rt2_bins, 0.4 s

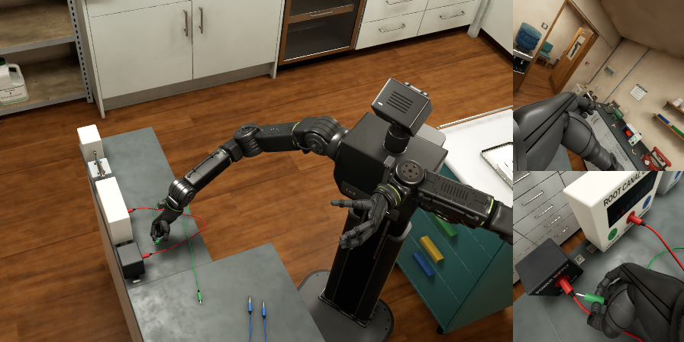R 483 -538 50, 63 46 -62, 0 -81 -59, 1, tips 14 28 90, 17 46 92, 6 38 53, -9 35 47, -18 35 43. L 491 41 666, 65 -74 -18, -75 -67 1, 81, tips 13 10 103, 18 -89 104, 3 -90 105, -11 -90 102, -24 -88 86. Base. Camera 1260 278 1670, -57 -34 -74, -58 81 7

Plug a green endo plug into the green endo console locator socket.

0 110 84 122 165 140 87 255 128 128 128 128 128 128 128 128 128 128 128 128 128 128 128 128 128 128 128 128 128 0 128 128 128 128 128 128 128 128 128 128 128 128 128 128 128 128 128 128
